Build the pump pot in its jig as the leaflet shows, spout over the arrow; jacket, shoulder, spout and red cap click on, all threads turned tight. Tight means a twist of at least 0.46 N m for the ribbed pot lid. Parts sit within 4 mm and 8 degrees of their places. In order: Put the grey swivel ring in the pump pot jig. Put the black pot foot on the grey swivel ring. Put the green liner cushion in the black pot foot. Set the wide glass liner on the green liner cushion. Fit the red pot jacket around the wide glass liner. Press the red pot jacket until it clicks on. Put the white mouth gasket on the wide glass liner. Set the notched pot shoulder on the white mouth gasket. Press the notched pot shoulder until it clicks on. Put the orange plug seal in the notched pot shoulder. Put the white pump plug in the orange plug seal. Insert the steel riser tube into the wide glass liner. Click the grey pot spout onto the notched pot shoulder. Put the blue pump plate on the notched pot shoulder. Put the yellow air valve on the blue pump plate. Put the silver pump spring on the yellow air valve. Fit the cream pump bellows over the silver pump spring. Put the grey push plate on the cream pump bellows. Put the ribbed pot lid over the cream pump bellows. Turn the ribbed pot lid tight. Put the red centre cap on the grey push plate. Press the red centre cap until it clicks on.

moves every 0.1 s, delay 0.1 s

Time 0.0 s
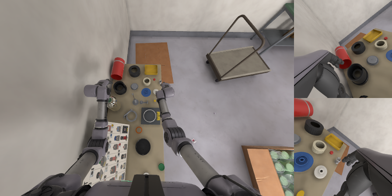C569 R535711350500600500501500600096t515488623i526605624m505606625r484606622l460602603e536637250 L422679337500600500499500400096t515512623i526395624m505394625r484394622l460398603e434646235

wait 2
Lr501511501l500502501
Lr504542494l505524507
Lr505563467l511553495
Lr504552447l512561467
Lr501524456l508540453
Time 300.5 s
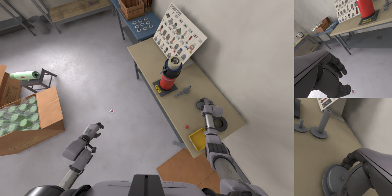C570 R629725312501600500531500595069t515503624i524586625m505588625r489540566l473538560e587643224 L414688256500600500481500402026t515474624i522433625m505432625r489460566l473462560e390615157

Rm500495500
Rt500507500i500497500m500499499l500500499
Rt500515500i500494500m500497499r500500497l500500498
Rt501522499i499491500m500494499l500500497
Ri499490500m500492499r500500497
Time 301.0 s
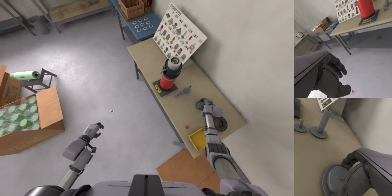C570 R629725312501600500531500595067t515504624i524586625m505586625r489540566l473538559e587643224 L414688256500600500481500402026t515474624i522433625m505432625r489460566l473462560e390615157

Ri499489500m500490499r500500497l500500498
Rr500500497l500500498
Rl500500498
Rm500491499r500500497l500500498
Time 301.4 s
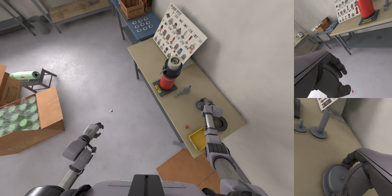C570 R629725312501600500531500595065t515506624i524585625m505586625r489541561l473538556e587643224 L414688256500600500481500402026t515474624i522433625m505432625r489460566l473462560e390615157

hold
Rr500501497l500501498
R500499500
R500492500
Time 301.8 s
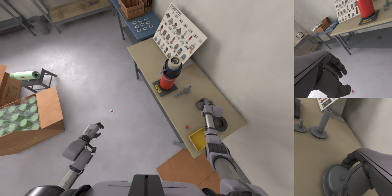C570 R629725312501600500531500595065t515506624i524585626m505586625r488541558l473538554e587643224 L414688256500600500481500402026t515474624i522433625m505432625r489460566l473462560e390615157

R500481501r500501498l500501498
R497469503500499500500
R493461506500498500500
R484457511500495500500
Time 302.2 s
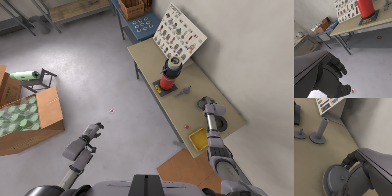C570 R628716313501600500530500595065t515506624i524585626m505586625r488542556l472539551e589643220 L414688256500600500481500402026t515474624i522433625m505432625r489460566l473462560e390615157

R476456517500492500500
R472457519500491501500
R471456520500491501500
R472456520500491501500
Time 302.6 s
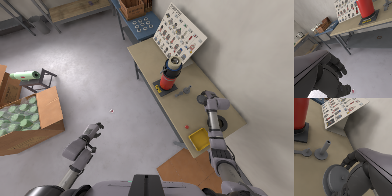C570 R618697320501600500520500598065t515506624i524585626m505586625r488542556l472539551e590643218 L414688256500600500481500402026t515474624i522433625m505432625r489460566l473462560e390615157

R472457521500491500500
R472458520499491500500
R471456520499491501500t503520499i499489499r500501500l500501499
R472456520500491501500
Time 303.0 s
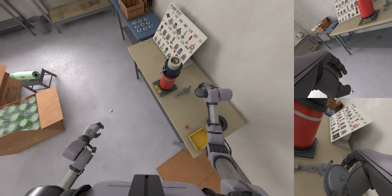C570 R606679328501600500507500600065t515506624i524585626m505586625r488542556l472539551e588642225 L413688256500600500481500402026t515474624i522433625m505432625r489460566l473462560e390615157

R472456520500491500500
R472458519500491500500
R471457519500491500500
R472457519500492501500
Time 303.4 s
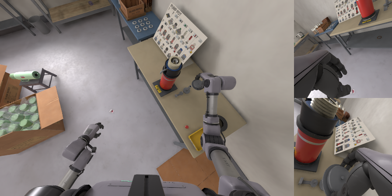C570 R594660337501600500493500600065t516505624i524585625m505585625r488543556l472540550e582640237 L414688256500600500481500402026t515474624i522433625m505432625r489460566l473462560e390615157

R472457520500492501500
R473458520500491500500
R472457519500491500500
R472457519499491500500
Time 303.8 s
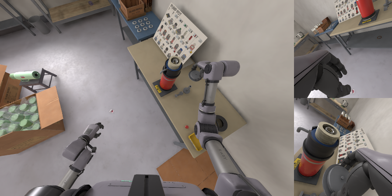C570 R582642345500600501481499598065t516505624i524585625m505585625r488543556l472540550e574635252 L414688256500600500481500402026t515474624i522433625m505432625r489460566l473462560e390615157

R471458520500491500500t500520499
R469463522500491500500
R466472523500492500500
R462482526500492500500
